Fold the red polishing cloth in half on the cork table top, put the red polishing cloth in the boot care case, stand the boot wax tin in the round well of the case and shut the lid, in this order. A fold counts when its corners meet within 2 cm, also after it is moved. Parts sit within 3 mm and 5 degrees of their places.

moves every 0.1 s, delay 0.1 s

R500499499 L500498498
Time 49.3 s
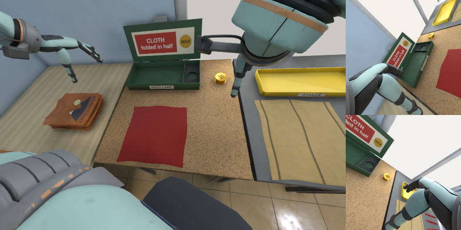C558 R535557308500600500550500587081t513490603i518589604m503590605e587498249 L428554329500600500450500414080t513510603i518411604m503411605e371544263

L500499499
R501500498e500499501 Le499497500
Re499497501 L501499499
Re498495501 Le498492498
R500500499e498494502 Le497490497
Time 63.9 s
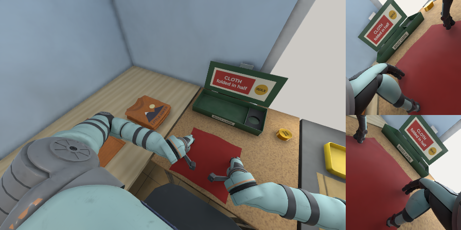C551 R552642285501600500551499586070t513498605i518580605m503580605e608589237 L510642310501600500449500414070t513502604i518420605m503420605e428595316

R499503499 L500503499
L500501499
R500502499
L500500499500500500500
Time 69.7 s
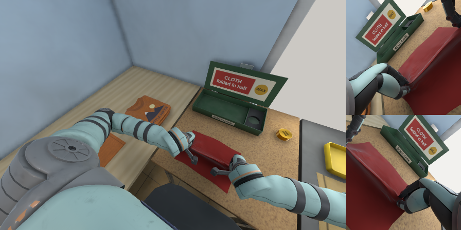C551 R552634286497600495552506585001t513536603i518547605m503552604e610585238 L511635311496600494448493415000t513466603i520457606m504451604e430592319

Ri499489496
hold
Rm500499500 Li495509496
R500498499t501512495i499488495 Lt503489496m500502500
R500494499499500501500 L500494500499500501500i496510496
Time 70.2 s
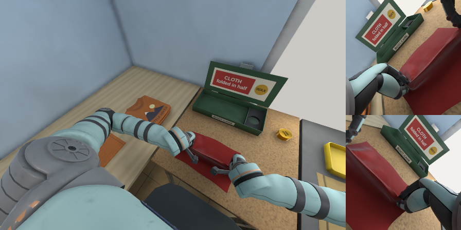C551 R552635286497600494552507585000t513536603i517547605m503550604e610585238 L511635311496600494448493415000t510464602i520459605m504451603e430592319

R501488500498500502500 L500487501497500501500
R502478503496500503500 L502478503495500502500i497512495
R503469504494500504500 L503470505494500504500t504489496m500503499e512478517
R504465505492500505500 L503465506493500505500
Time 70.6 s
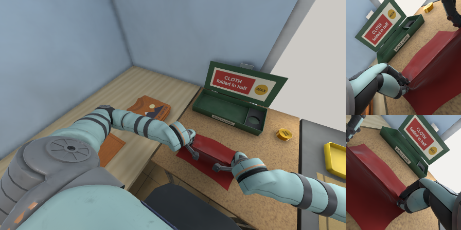C551 R552627287493599489552513585000t513536603i516547605m503550604e612579241 L511628312494599489448487416000t510463602i522461605m504451604e433586324

R504465505492500505500 L504463505492500505500t504488496
R503469504493500504500 L503467504493500504500m500503499
R503476503495500503500 L502475503495500503500
R502487503497500502500 L502487504497500502500m500504499
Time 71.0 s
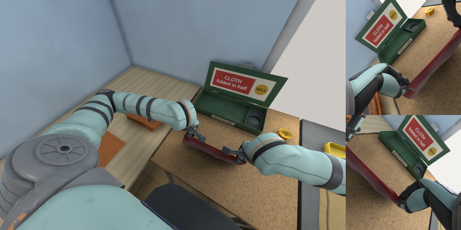C552 R554614289487597479550525583000t513536603i516547605m503550604e614567244 L512614314487597479449475417000t510463603i522461605m504451604e437574331

R504498505 L503498505t504488495
R507508509 L506508510
R510516514 L510516515
R512522518501500499500 L512522518
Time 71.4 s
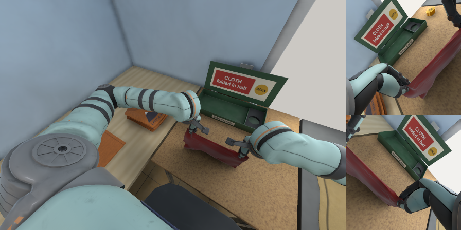C551 R556615292485596477550528582000t513536603i516547605m503550604e614570243 L515615318486596477450473418000t510463603i522461605m504451605e438577330

R513525520502500499500 L512525520502500499500
R513526520502500499500 L512526521
R512526519503500499500 L512525520503500498500e506521490
R512523518503500498500 L512522519503500498500e506519490
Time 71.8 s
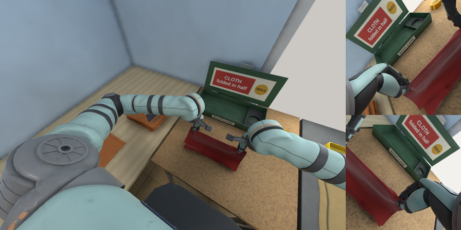C552 R562626302486597478550526582000t513536603i516547605m503550604e611579241 L521626327487597478449474418000t510463603i522461605m504452605e441585326

R512521518503500498500 L511520518503500498500e507514492
R511519517503500498500 L511518517504500498500
R511516516503500498500 L510517516503500498500
R509512514503500499500 L509513514
